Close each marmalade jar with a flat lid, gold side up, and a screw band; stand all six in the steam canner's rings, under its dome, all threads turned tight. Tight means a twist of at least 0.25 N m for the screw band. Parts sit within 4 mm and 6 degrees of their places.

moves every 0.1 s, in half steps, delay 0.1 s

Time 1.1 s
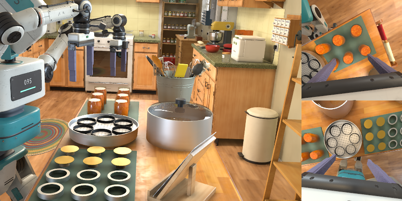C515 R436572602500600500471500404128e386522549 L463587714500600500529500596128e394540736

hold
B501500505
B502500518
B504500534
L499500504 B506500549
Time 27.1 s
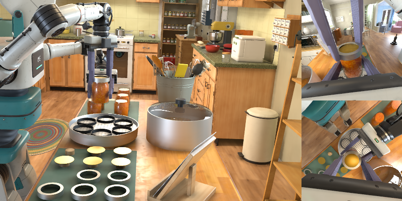C515 R454574606500600500585500553073e423512537 L455588598507535406400500493072e420556729

R499502502500610500500
R499502502500608500500e474470512
R500504500500608500500
R500502500500608500500
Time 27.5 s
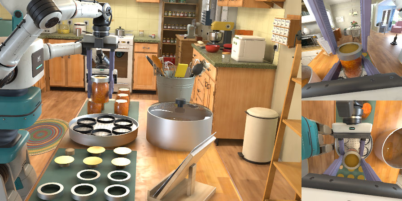C515 R454574606500600500599500483073e419507539 L455588598507534406400500493072e420556729

R500502500500608500500
R500502500498608499500e497496503
R500502500498608499500e505506498
R500504500500608500500
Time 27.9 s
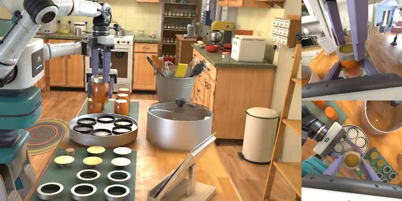C515 R454574606500600500546500411073e417504541 L455588598507534406400500493072e420557729

R500502500500608500500e498498499
R500502500500608500500e503504497
R500502500500608500500e501502498
R500502500500608500500e500500500
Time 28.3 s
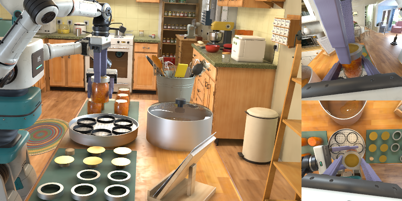C515 R454574606499600500475500403073e416504541 L455588598507534406400500493072e420556729

R500502500498608499500e503502499
R500502500498608499500e500500500
R500502500500606500500e497496501
R500502500500604500500
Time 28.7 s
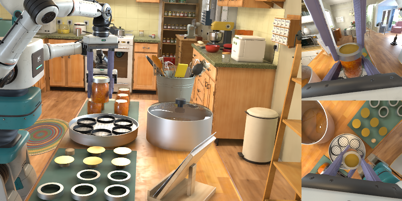C515 R454574606500600500412500453073e416504541 L455588598507534406400500493072e420556729

R500500500500590500500
R500500500498568499514
R500500500498538499500
hold
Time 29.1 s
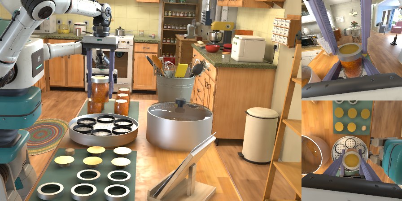C515 R454574606500600500401500513080e413501543 L455588598507534406400500493072e420556729

hold
R500500500501494498500
R500500500501474498500
R498500499500450500500e512512491
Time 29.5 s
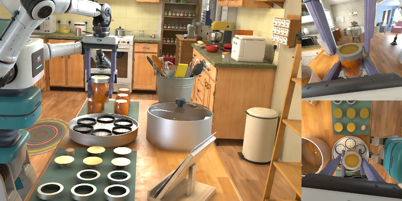C515 R454574606501600500400501505087e414501542 L455588598507534406400500493072e420556729

R498500499499424502500
R500500500500408500500e522524487
R500500500500402500500
R498500499500402500500
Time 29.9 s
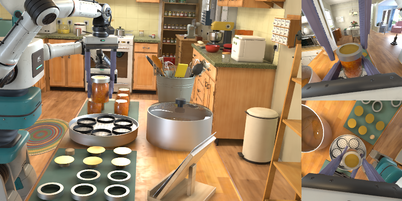C515 R454574606500600500413500451087e417505540 L455588598507534406400500493072e420556729

R500500500500402500500e523524489
R500500500500400500500
R500500500500400500500e519524494
R500500500500402500500
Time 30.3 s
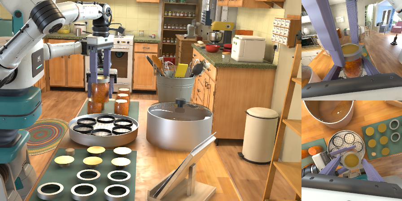C515 R454574606500600500471500404087e422511537 L455588598507534406400500493072e420556729

R500500500500402500500
R500500500498404499500e518522498
R500500500498418499500
R497500501500436500500
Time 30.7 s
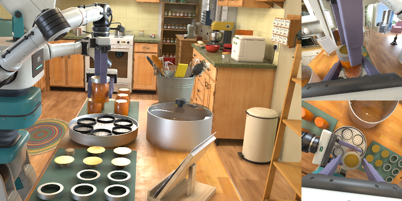C515 R454574606500600500543500410087e427516536 L455588598507534406400500493072e420556729

R500500500500464500500
hold
hold
R499500502500502500460
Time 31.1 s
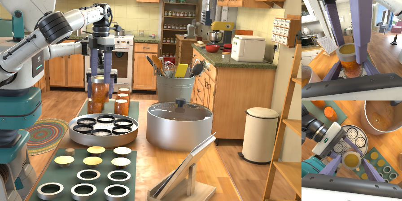C515 R454574606500600500562500422087e428519536 L455588598507534406400500493072e420556729

R500500500500500500460
R500500500500500500460
hold
hold
R498500499500500500460
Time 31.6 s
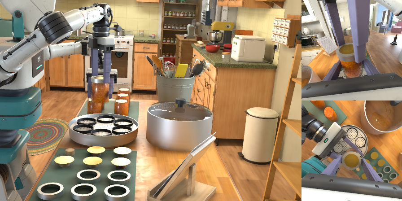C515 R454574606500600500562500422073e428519536 L455588598507534406400500493072e420556729

R498500499500506500490
R500500500500530500490e491486501
R500500500500558500490
R500500500500580500500
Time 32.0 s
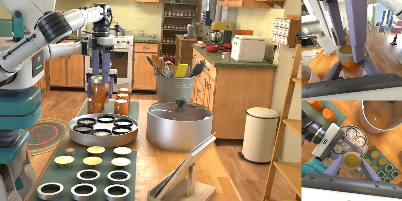C515 R454574606500600500554500416073e428518536 L455588598507535406400500493072e420556729

R500500500500594500500e482476504
R500500500500598500500
R498500499500598500500
R500500500500600500500e478474507
